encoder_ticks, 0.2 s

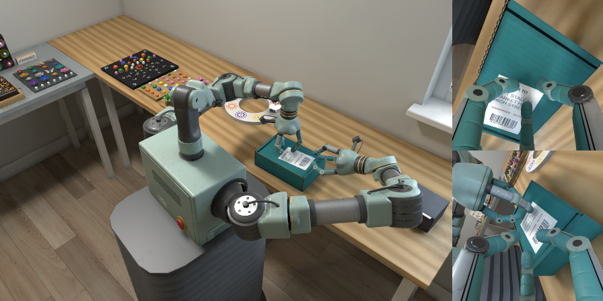R joints 104 44 -125 92 -14 63 -125, 483 -90 120, -18 92 -34, 7 -34 -94, 27, tips 0 -20 147, 19 11 146, -21 11 146. L joints 87 19 -74 103 -139 133 103, 462 47 93, 0 0 -100, 36 93 0, 33, tips 0 22 147, 19 -11 146, -25 -16 149. Torso joints 246. Base. Camera -368 -667 1032, 46 59 -66, 78 -63 -3
3228,2554,621,3097,1888,2762,627,27,0,-20,147,19,11,146,-21,11,146,3033,2267,1206,3216,464,3563,3218,33,0,22,147,19,-11,146,-25,-16,149,246,0,0,2048

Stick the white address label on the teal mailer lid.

3251,2586,619,3063,1844,2847,620,25,0,-20,147,17,11,146,-18,10,146,3046,2209,1200,3161,462,3562,3223,30,0,22,146,19,-11,146,-21,-12,148,246,0,0,2048
